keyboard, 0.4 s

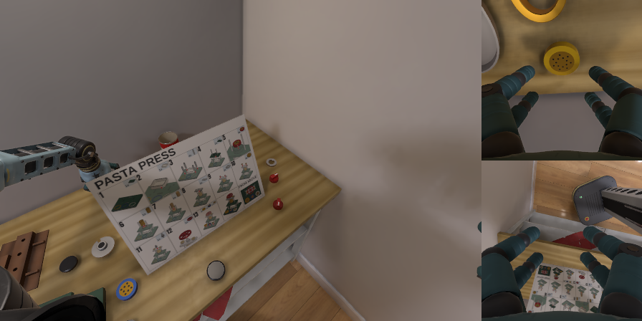R 301 243 85, 1 100 0, -62 0 -79, 50, tips 19 -33 131, 19 33 131, -19 32 131, -19 -33 131. L -491 613 484, -16 95 25, -84 0 -54, 62, tips 19 39 131, 19 -39 131, -19 -39 131, -19 39 131. Base. Head 17 46. Camera 668, 0 72 70, 100 0 0

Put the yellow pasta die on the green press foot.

L> a1 w2
